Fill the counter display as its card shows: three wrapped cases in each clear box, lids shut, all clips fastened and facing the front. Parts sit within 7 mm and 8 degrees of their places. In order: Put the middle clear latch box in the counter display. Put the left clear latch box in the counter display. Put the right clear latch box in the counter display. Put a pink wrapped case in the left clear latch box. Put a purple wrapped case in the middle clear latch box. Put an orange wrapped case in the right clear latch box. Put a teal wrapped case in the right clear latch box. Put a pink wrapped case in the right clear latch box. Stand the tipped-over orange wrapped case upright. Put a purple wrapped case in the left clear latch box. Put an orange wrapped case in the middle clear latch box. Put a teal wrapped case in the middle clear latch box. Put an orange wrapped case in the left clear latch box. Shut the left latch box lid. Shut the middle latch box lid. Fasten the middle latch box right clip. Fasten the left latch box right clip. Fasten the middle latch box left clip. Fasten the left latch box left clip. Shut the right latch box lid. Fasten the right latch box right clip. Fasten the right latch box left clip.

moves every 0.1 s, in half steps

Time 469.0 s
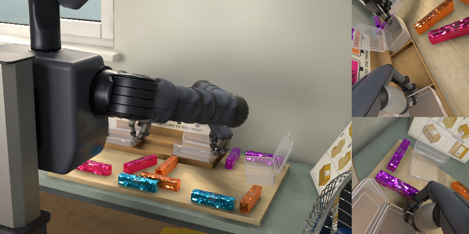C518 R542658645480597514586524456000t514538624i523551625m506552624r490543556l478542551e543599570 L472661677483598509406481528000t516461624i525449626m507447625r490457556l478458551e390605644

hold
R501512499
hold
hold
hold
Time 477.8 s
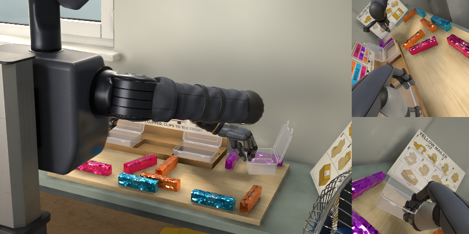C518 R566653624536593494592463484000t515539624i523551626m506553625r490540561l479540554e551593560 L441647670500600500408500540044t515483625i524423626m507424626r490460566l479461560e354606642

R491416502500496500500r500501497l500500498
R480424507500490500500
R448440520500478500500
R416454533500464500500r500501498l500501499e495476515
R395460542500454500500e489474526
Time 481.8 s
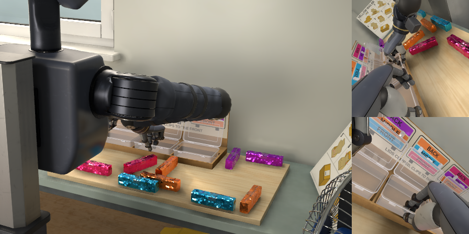C518 R486661658512595527546470583000t515538625i524553626m506554625r490542556l478542551e533598582 L441647670500600500408500540044t515483625i524423626m507424626r490460566l479461560e353605642

R499494499t500497500i500502500m500503500
R499480499t500496500i500504500m500504500e503484503
R499462499t500493499i501512500m500508500r500499502l500499501e507474502
R493450493499500501500t501484499i500524498m500515500r500497503l500499504e507472502
R480448483496498501500t501482499i500524497m500518500r500499506l500499503e504470504
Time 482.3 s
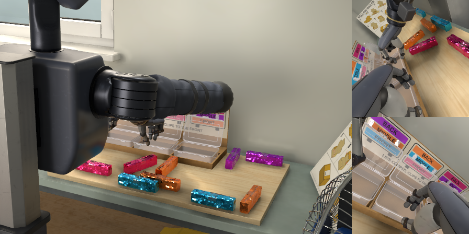C518 R484653657512596526547471584026t515525624i524567626m506567625r490540559l478540553e534593582 L441647670500600500408500540044t515483625i524423626m507424626r490460566l479461560e353605642

R451462461490496504500t500488500i500515498m500513500r500499504l501499505e494480511
R421480439487496506500i500505500r500499503l501499504e476496521
R403492426484496506500r500500502l501499504e462510529
R399496421481494506500i500499501r500500502e456512532
R398496420480494507500r500500502l500500502e447514534
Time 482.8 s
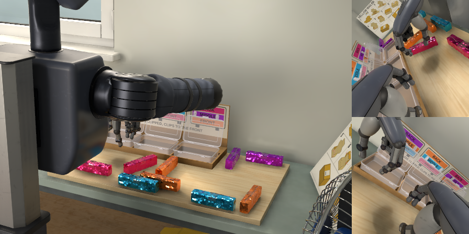C518 R461648639505599513544486589044t515517624i523577625m506576625r490540564l479539559e527592588 L441647670500600500408500540044t515483625i524423626m507424626r490460566l479461560e354605642

R398498420481494506500r500500502e436518536
R405504424484494506500e435522532
R417512435484496506500
R447522459490498504500r500501501
R474528480494498503500
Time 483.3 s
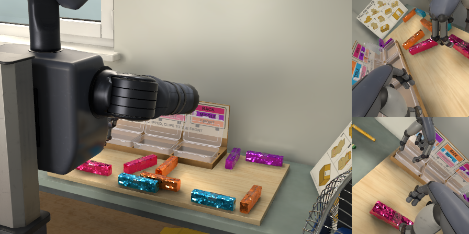C518 R440652622500600501540499591044t515517624i523576626m506576625r491540566l479539560e511599596 L441647670500600500408500540044t515483625i524423626m507424626r490460566l479461560e354605642

R492518494
R499506499
hold
hold
R501518499t500504500i500495500m500496500
R504536499t500505500m500495500
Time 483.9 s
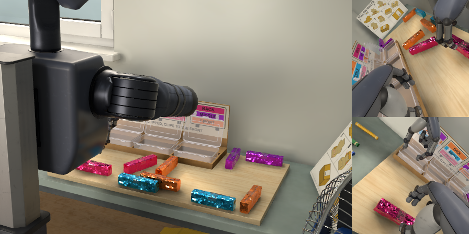C518 R439655621500600500540500592043t515518624i523575626m506576625r491540566l479539560e510601595 L441647670500600500408500540044t515483625i524423626m507424626r490460566l479461560e354605642

R503538500i500495500
R500530500t500504500i500495500m500495500
R500516500t500504500i500495500m500495500
Ri500494500
Rt500504500i500494500m500495500
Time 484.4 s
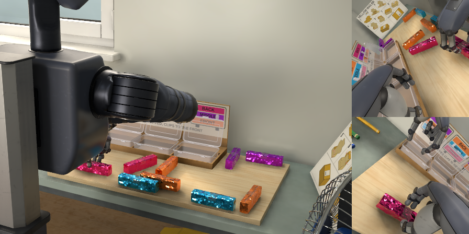C518 R440661621500600500540500592028t515524624i523567626m506568625r491540566l479539560e510605594 L441647670500600500408500540044t515483625i524423626m507424626r490460566l479461560e353605642

Rt500504500i500494500m500496500
Rt500499500i500499500m500495500
Rt500501500i500498499m501500500
Rt501506499i500496499m500499499r500500499l500500499
R500498500t501512498i499494499m500498499r500500497l500500497
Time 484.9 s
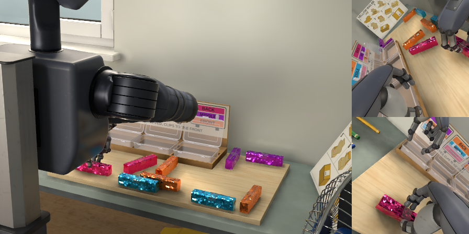C518 R440661621500600500540500592025t515524625i524564626m507565625r491540566l479539560e510605594 L441647670500600500408500540044t515483625i524423626m507424626r490460566l479461560e353605642

R500484500t501514497i499494498m499495498l501500497e500484506
R500466500t501512497r499500497
R501446499500500497500t502512497i499492498m500494498r499500497l501501498
R508434500l500500498
R533444513504500499500r500500497l500500498
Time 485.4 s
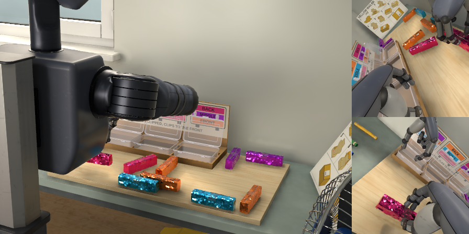C518 R440651621501600500540499592022t515526624i524563626m506564625r490540561l479540556e511599596 L441647670500600500408500540044t515483625i524423626m507424626r490460566l479461560e353605642

R565466527506500497500t501512497r500501497l500500498
R595484536509500495500e581466464
R613492541512500495500r500501497l500501498e592468449
R618494544513500496500e592472438
R618494544514500495500e587474432
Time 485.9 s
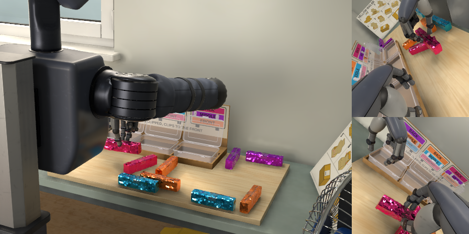C518 R466645632504599509540490591022t515526624i524563626m507564625r490541557l478541553e532591585 L441647670500600500408500540044t515483625i524423626m507424626r490460566l479461560e353605642

R620496546513500494500r500501499l500501498e573478431
R618496547513500494500e566482430
R617496545513500494500e557482432
R618496544513500494500
R618494544514500495500
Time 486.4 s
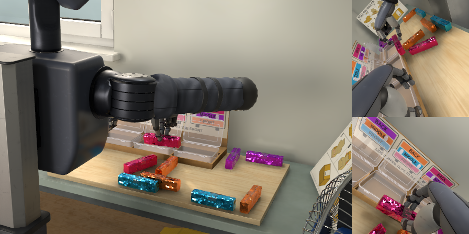C518 R499644645510597521539477589022t515526624i524563626m507564625r490542557l478542551e549586566 L441647670500600500408500540044t515483625i524423626m507424626r490460566l479461560e353605642

R617496543513500496500
R610500541512500495500e522492459
R596504537512500495500
R564510526
R533516513504502499500
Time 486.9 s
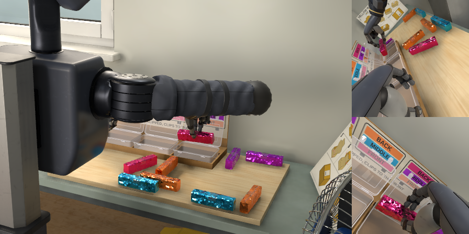C518 R526645655513594530537467587022t515526624i524563626m507564625r490542557l478542551e555585555 L441647670500600500408500540044t515483625i524423626m507424626r490460566l479461560e353605642

R513512505
R503504500501500499500
hold
hold
hold
hold
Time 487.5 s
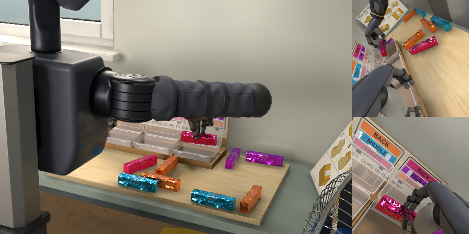C518 R528647656514594531537466586022t515526624i524563626m507564625r490542557l478542551e555587555 L441647670500600500408500540044t515483625i524423626m507424626r490460566l479461560e353605642

R499514501503502503500
R499530501505506509500
R501542501
R504544504
R503536503
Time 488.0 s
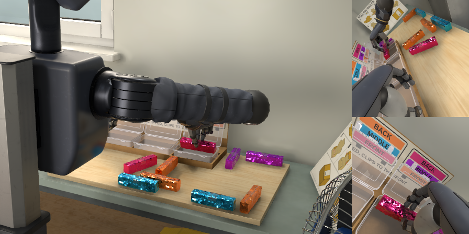C518 R528655657511594533541465584022t515526624i524563626m507564625r490542557l478542551e554592555 L441647670500600500408500540044t515483625i524423626m507424626r490460566l479461560e353605642

R501524501
R497512500e497500506
hold
R500498500
hold
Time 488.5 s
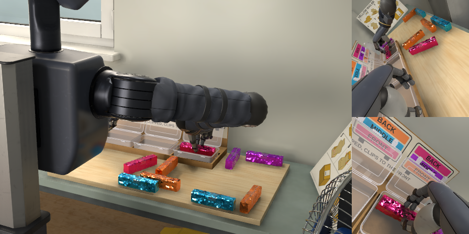C518 R528658657511594533541465584022t515526624i524563626m507564625r490542557l478542551e553593556 L441647670500600500408500540044t515483625i524423626m507424626r490460566l479461560e353605642

Rt502509498i499494498m500496499r500501499
R500500500t501503500i500498500m500499500r500501500
R500500500t500499500i500501500m500501500r500499500
R499498499t500498500i500502500m500502500r500499500
R500496497t500497500i500503500m500503500 L501500499
R499490496t500496500i500504500m500504500 L515500489
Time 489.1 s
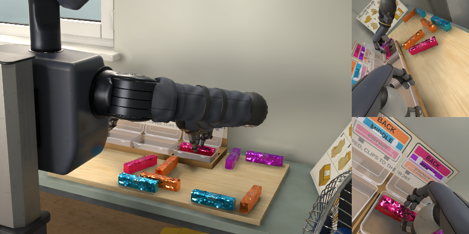C518 R528658657511594533541465584027t515523625i524565626m507566625r490542556l478542551e553593556 L441647670500600500408500540044t515483625i524423626m507424626r490460566l479461560e354605642

R497482494t500492500i500512500m500510500r500498503l500499503 L530500476
R497474494t500495500i500510499r500499506 L557500456
R499462496r500499505l501498506 L584502438
R499440496l501499503 L598502427
R500420494r500500502e512454486 L604500422
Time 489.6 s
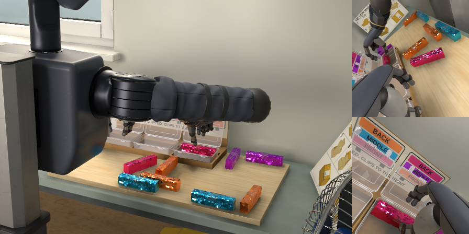C518 R527648656512594533541465584044t515517625i524576625m507576625r490540562l479539556e555589554 L459647657500600500408500540044t515483625i524423626m507424626r490460566l479461560e364608643

R505414493r500500502l500500502e512450484 L605500419
R516422494496500501500l500500503e509456483 L603500420
R548450494490498504500r500500502l500500502e513462472 L604502422
R581478494486496505500r500500502l500500502e513470464 L603502423e591502490
R608504494483496505500r500500502e512482465 L598508427e589502485
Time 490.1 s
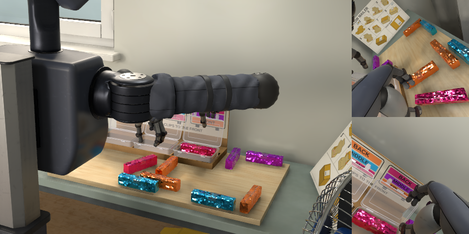C518 R537632654509596527540471587044t515517625i524576625m507576625r490540565l478539559e558578547 L487648635500600500409500540044t515483625i524423626m507424626r490460566l479461560e388610643

R619520495481494506500e507486475 L585516436e579504480
R624528493480494507500e502488490 L553526457
R623528496481496506500 L525526480
R619530497480496505500 L506518495
R613534497481494503500 L500506500
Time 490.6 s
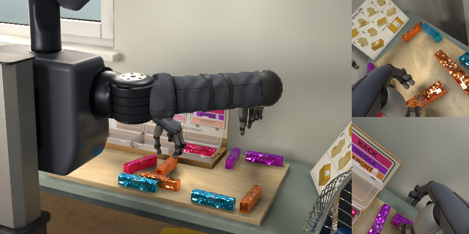C518 R570640651502600509538491592044t515517625i524576625m507576625r490540566l478539560e558576546 L500653625500600500408500540044t515483625i524423626m507424626r490460566l479461560e401612639

R596546496484494503500
R574558495489496502500
R541554498493498501500
R514540498
R501520499
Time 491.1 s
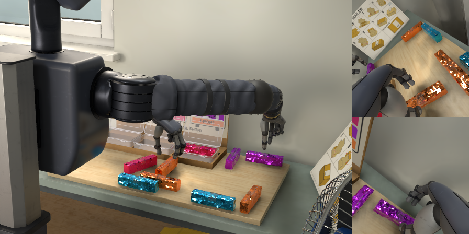C518 R587653650499600500535500594044t515517625i524576625m507576625r490540566l478539560e555584554 L501654625500600500408500540044t515483625i524423626m507424626r490460566l479461560e401612639

R500504500500500497500
hold
hold
L500518500t500495500i500506500m500505500
L499536501499500499500t500494500
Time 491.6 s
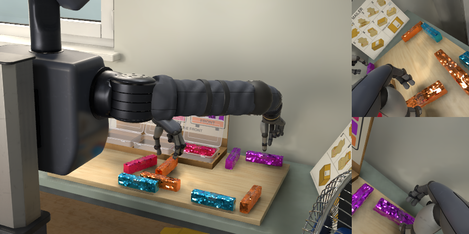C518 R587653650500600500535500594044t515517625i524576625m507576625r490540566l478539560e555585554 L500655625500600500408500540043t515482625i524425626m507425626r490460566l479461560e401613638

L499538501t500494500i500507500m500505500
L501530501t500494500i500507500m500506500
L500518500t500494500i500507500m500505500
Lt500494500i500507500m500506500
Lt500497500i500502500m500506500
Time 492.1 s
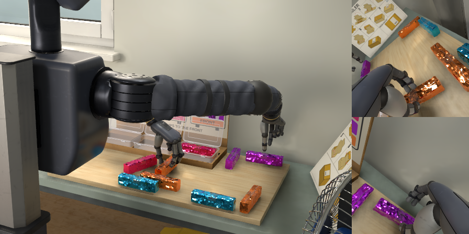C518 R587653650500600500535500594044t515517625i524576625m507576625r490540566l478539560e555585554 L500662625501600500408501540025t515474625i524435626m507433626r490460566l479461560e400616637

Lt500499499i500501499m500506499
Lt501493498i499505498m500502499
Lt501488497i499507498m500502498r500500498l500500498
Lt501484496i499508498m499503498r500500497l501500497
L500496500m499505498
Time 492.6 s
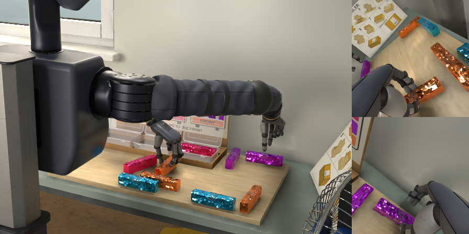C518 R587653650500600500535500594044t515517625i524576625m507576625r490540566l478539560e555585554 L500662625501600500408501540022t514473624i524436626m507435625r490460564l479461558e400616637

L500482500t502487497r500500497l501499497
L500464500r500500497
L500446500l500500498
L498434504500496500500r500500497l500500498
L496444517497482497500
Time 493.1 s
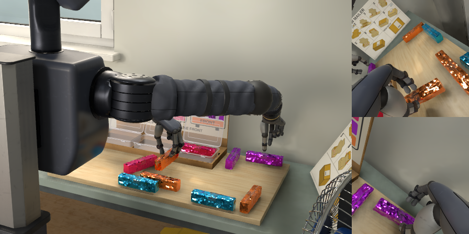C518 R587653650500600500535500594044t515517625i524576625m507576625r490540566l478539560e555585554 L500653625501600500408501540021t515472624i524437625m506435625r490460561l479460555e400612639

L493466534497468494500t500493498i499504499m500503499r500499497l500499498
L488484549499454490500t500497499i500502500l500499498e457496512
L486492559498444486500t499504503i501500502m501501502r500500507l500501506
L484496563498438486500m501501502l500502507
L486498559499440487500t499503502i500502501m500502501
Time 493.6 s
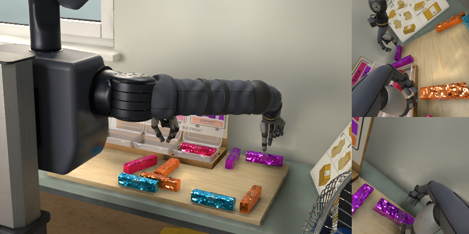C518 R587653650500600500535500594044t515517625i524576625m507576625r490540566l478539560e555584554 L498646639511599500401511495006t515463624i524443625m506441625r491460564l479461557e390612641

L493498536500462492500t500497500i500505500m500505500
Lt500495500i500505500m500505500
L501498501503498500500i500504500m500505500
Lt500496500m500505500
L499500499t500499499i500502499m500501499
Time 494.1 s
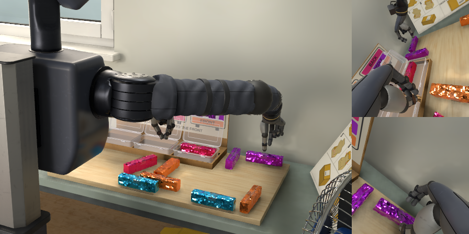C518 R587653650500600500535500594044t515517625i524576625m507576625r490540566l478539560e555584554 L497645644514599503403515478000t515459624i524449626m506447625r491460566l479461559e387614641

Lt500494498i499504499m500503499r499500499l500500499
Rt500502500i500498500m500498500 L500500500t501490497i499505498m499504498r500500498l501500498
R500512500t500506500i500495500m500495500 L495494507500498500500t501495498i499501499m500500499r500500498
R500530500 L488488514500494500500t500510501i501489501m500488501r500500499l501500500
R500538500t500505500i500495500m500495500 L473476530500486503500t500522501i501478501m500482501r500500502l500500501
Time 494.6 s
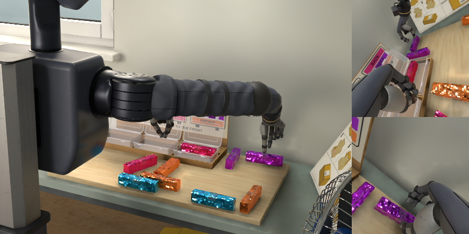C518 R587656650500600500535500594035t515522625i524572625m507572625r490540566l478539560e555586555 L496644645514599504404515477000t515458623i524447625m506446624r490460564l479461558e386613641

R500534500t500505500i500495500m500495500 L458462549498478504500t500524501i500478500m500478501
R499520501t500505500i500495500m500495500 L444450564498472504500t500517500i499484499m500485500l500500501
Rt500505500i500495500m500495500 L437444573498468504500l500500501
Rt500505500i500495500m500495500 L434438579497466506500
R500500500t500501500i499500500m500499500 L432438577497464506500
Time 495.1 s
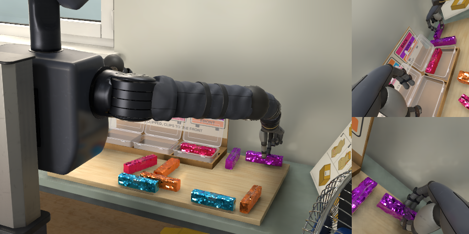C518 R587661650500600500535500594024t515526625i524566626m507566626r490540566l478539560e554589556 L481631663509599505413510452043t515482624i524424625m506424625r490460566l479461559e377606645

Rt500506498i499499499m499498498 L432438577497464506500e470456514
Rt501511497i499497499m499496498r500500497l501500498 L434440579497466506500e471454513
Rt501513497i499495499m499494498 L432440580497466506500
Rt501511497i499494499m500494498r500500497l501501497 L432438580496464504500
Rm500494498r500500497 L434438579496464504500
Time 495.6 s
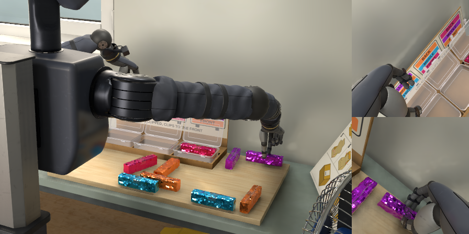C518 R587661651500600500535500594022t515529624i523566625m506566625r490540563l479539558e554589556 L464616683504600504431505428044t515483624i524424625m506424625r490460566l479461560e370594648

Rl500500498 L432438577497466503500
R500486500t500511497r500500497l500500498 L438444572497468503500
R499468499 L444450564497472503500
R500444500r500500497l500501498 L459464548497480503500
R501422499e509458486 L473476530499486501500
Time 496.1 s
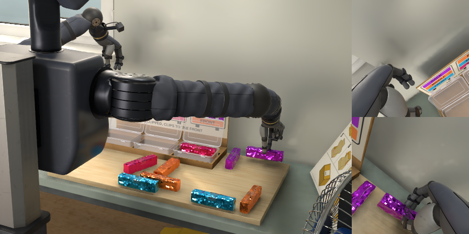C518 R587655651500600500535500594022t515528624i523566625m506566625r490540559l479540554e555586555 L446600703501600500457500410044t515483624i524424625m506424625r490460566l479461560e369585649

R485418495r500501498l500501498 L488488514
R459432491503500500500 L496496504501498501500
R426454484504500499500
R393472478506502497500r499501499l500501498
R374484474506502497500
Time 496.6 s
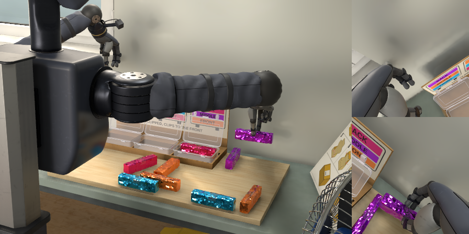C518 R572639647502600503535496593022t515528624i523566625m506566625r490541557l478542552e559576544 L445598705500600500460500408044t515483624i524424625m506424625r490460566l479461560e369584649

R367486472507500499500e507484469
R367486472507500499500r500501499
R367486472507502499500
R365486476507502499500 L500498500
R365488482507500499500e493498531
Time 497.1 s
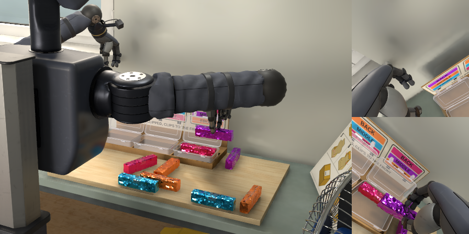C518 R536635640505599511536489592022t515528624i523566625m506566625r490542556l478542551e560574541 L445598705500600500460500408044t515483624i524424625m506424625r490460566l479461560e369584649

R366490495509500498500e483498559 Le497496500
R366492510509502498500e470500586
R370498529509502498500e458506603
R376502545507502496500e442510615 Le499504499
R385504564507502496500e429514618
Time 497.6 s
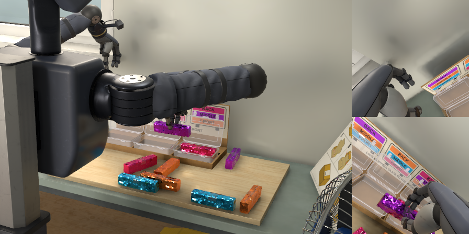C518 R500634645508598518537480591022t515528624i523566625m506566625r490543556l478542551e550575565 L445599705500600500460500408044t515483624i524424625m506424625r490460566l479461560e369584649

R393506578509500498500e418512609
R399514586509500498500e412518599
R406512593509502498500e402522589 Le504504502
R407508597510502496500e397522580 Le503500500
R408512595510500496500e392524568
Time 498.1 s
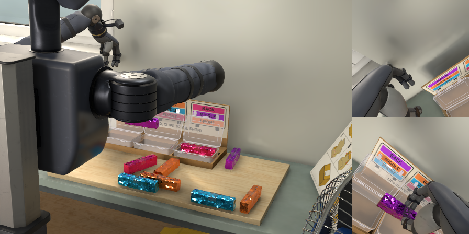C518 R473637670511596526538472588022t515528624i523566625m506566625r490543556l478542551e524580591 L445598705500600500460500408044t515483624i524424625m506424625r490460566l479461560e369584649

R414520586509500498500e395526554
R425532576509502498500e399540540 Le494496500
R451540553e425554522
R479540524504500499500e463558504
R498530507e493538495
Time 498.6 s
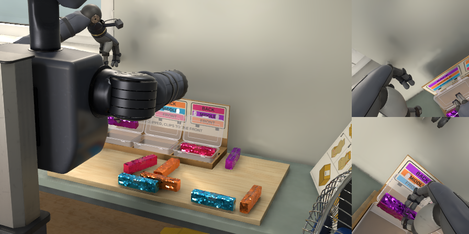C518 R456644687514594530538467586022t515528624i523566625m506566625r490543556l478542551e502591600 L444598705500600500460500408044t515483624i524424625m506424625r490460566l479461560e369583649

Rt500510497i500494498r500501500e499518499
hold
hold
R500520497501500501500e502520496
R502538496503502503500e499544490
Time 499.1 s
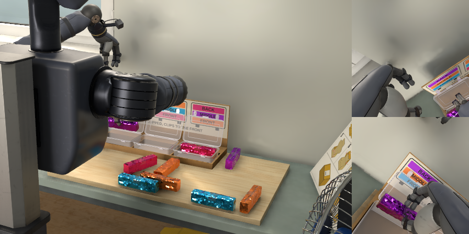C518 R456648687513594532538466586022t514528624i524565625m506565625r490543556l478542551e502595600 L444598705500600500460500408044t515483624i524424625m506424625r490460566l479461560e369583649

R504544499e492556488
R503544503e489550488
R500536503e488542489
R500524500e493526493
R501512499e497512497
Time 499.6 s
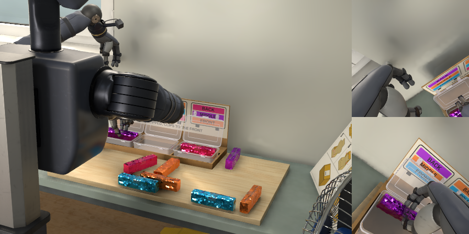C518 R456658687513594532539465585022t514528624i524565625m506565625r490543556l478542551e500607597 L445598705500600500460500408044t515483624i524424625m506424625r490460566l479461560e369583649

hold
R500500500
hold
Rt501508498i500497499m500496498
Rt500503500i500499500m500499500
R500502500t500499500i500501500m500501500
R500500500t500498500i500502500m500502500
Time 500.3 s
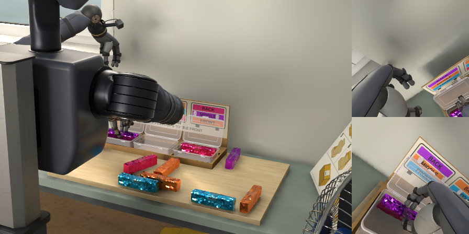C518 R457659688513594533539465585024t514527624i524566625m506566625r490543556l478542551e500608597 L445598705500600500460500408044t515483624i524424625m506424625r490460566l479461560e369583649

R500496497t500497500i500503500m500503500
R499490496t500496500i500504500m500504500
R497482494t501492500i500508500m500508500r500498503l500498503
R497472494m500507500r500499503l501497505
R499460496i500505500r500498506l501498506
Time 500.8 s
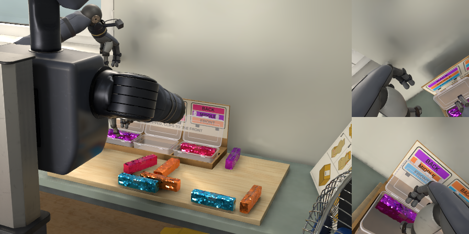C518 R456655686513594533539465585040t514519624i524574625m506574625r490542558l478540553e501606597 L445598705500600500460500408044t515483624i524424625m506424625r490460566l479461560e369583649

R499436496r500499504
R500416494l500500504e517458509
R502412490499496499500r500500502l500500502e522452507
R508420482499490499500r500500502l500500502e538456498
R526444466496474501500r500500502
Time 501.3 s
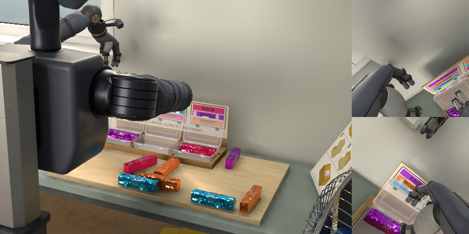C518 R456635684512594533536465587043t515517624i524576625m506576625r490541563l478539559e507596598 L445598705500600500460500408044t515483624i524424625m506424625r490460566l479461560e369583649

R546472450494456503500r500500502
R560494438493444501500
R566506432493438501500
R564512431492434500500r500499501e612476406
R561514431492436500500e595460408
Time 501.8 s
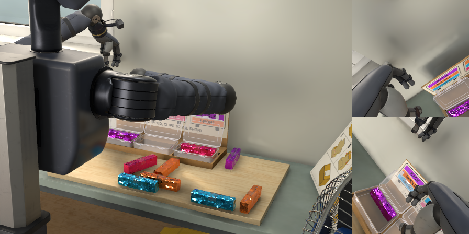C518 R469632669498595530494470595043t515517624i524576625m506576625r490541565l478540559e538592578 L445598705500600500460500409044t515483624i524424625m506424625r490460566l479461560e369583649

R557512435492440500500
R552512442493444498500
R551510449494450500500 L503502494
R548510454496456498500 L506506486
R545508457496458498500 L510510478
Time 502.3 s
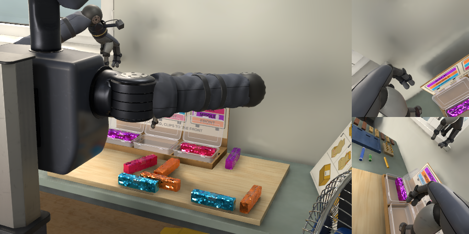C518 R485636651486597519443477579043t515517624i524576625m506576625r490540566l479540559e552581561 L445599704500600500460500409044t515483624i524424625m506424625r490460566l479461560e369583649

R548510451494452497500e518540457 L520520460
R555512442496442496500 L539532430
R560514432496436496500 L551542405
R561512431496434496500 L558548394
R560512432496434493500 L558548391
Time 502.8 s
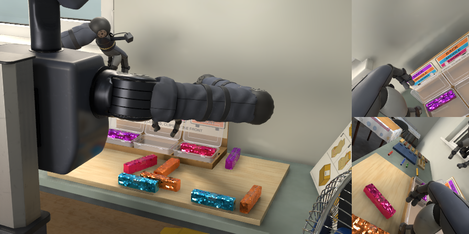C518 R499638635483598507410482539043t515517624i524576625m506576625r490540566l479540559e556590551 L456608683500600500460500408044t515483624i524424625m506424625r490460566l479461560e372590649

R559514434498436491500 L556548390
R560514432498436491500e503496497 L556550390e548526494
R561514431498436491500e501492499 L558550391
R561514431498434491500e502494496 L559548390
R561514431500434492500e503492494 L559548390
